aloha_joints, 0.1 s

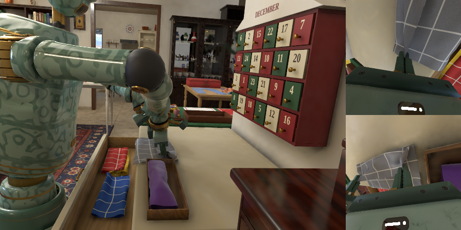R joints 105 25 -115 110 83 -50 111, 499 -10 786, 18 39 -91, -4 -92 -40, 4. L joints 58 61 -72 135 55 -92 11, 485 237 785, 55 -1 -84, -84 1 -55, 2. Torso joints 224. Base. Camera 414 -885 1118, 12 97 -21, 99 -11 6
[1.019, 1.071, -1.250, 2.350, 0.961, -1.608, 0.195, 0.02, 1.840, 0.439, -2.016, 1.916, 1.443, -0.876, 1.936, 0.03, 0.224, 0.000, 0.000, 0.000]

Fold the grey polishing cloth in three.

[0.968, 1.080, -1.265, 2.372, 0.850, -1.586, 0.223, 0.00, 1.844, 0.410, -2.036, 1.938, 1.398, -0.920, 1.933, 0.05, 0.224, 0.000, 0.000, 0.000]
